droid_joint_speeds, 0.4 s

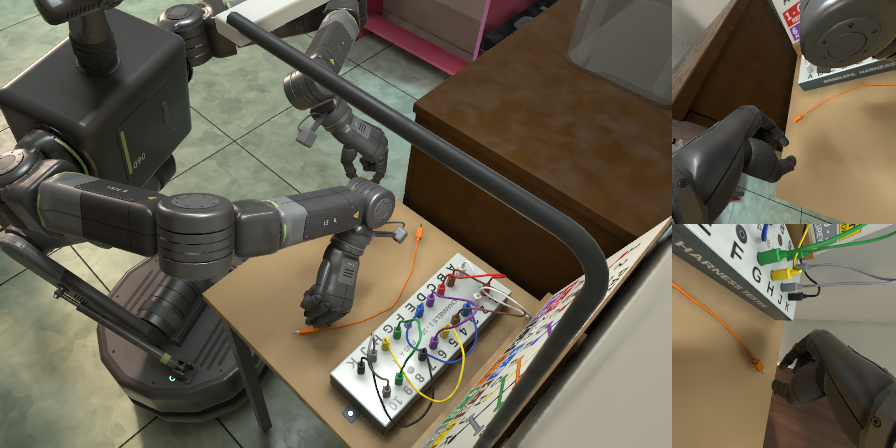R joints 112 4 -121 74 97 -112 103, 490 -134 61, -57 -30 -76, 54 -84 -8, 8, tips 15 31 124, 15 63 125, 6 44 74, -10 40 66, -21 39 60. L joints 104 42 -87 124 59 -94 90, 483 137 129, 0 0 -100, -99 -17 0, 7, tips 15 -31 124, 15 -63 125, 6 -43 75, -10 -40 66, -22 -39 60. Torso joints 177. Base. Camera 714 -543 900, -24 57 -79, 92 39 0

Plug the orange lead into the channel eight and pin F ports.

[-0.07, -0.50, -0.66, -0.70, 0.42, -0.10, -0.68, 0.92, 0.000, 0.000, 0.000, 0.000, 0.000, 0.000, 0.000, 0.000, 0.000, 0.000, 0.000, 0.000, 0.000, 0.000, 0.000, 0.00, 0.00, 0.00, 0.00, 0.00, 0.00, 0.00, 0.92, 0.000, 0.000, 0.000, 0.000, 0.000, 0.000, 0.000, 0.000, 0.000, 0.000, 0.000, 0.000, 0.000, 0.000, 0.000, -0.001, 0.000, 0.000, 0.000]
